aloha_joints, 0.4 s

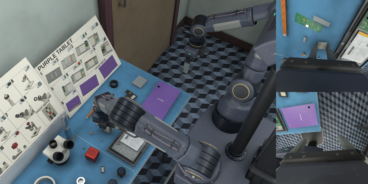R joints 1 -1 6 122 -23 62 17, 322 -239 1012, 0 0 -100, 0 -100 0, 110. L joints 4 50 8 93 -39 45 -45, 510 179 819, 0 0 -100, -97 -25 0, 30. Torso joints 513. Base. Camera -15 768 2161, 31 -51 -80, -84 -55 2
[0.071, 0.870, 0.145, 1.616, -0.672, 0.792, -0.784, 0.27, 0.021, -0.014, 0.113, 2.137, -0.394, 1.086, 0.290, 1.00, 0.513, 0.000, 0.000, 0.000]

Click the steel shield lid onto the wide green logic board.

[0.057, 0.816, 0.165, 1.638, -0.656, 0.833, -0.797, 0.23, 0.021, -0.015, 0.112, 2.137, -0.394, 1.086, 0.289, 1.00, 0.513, 0.000, 0.000, 0.000]
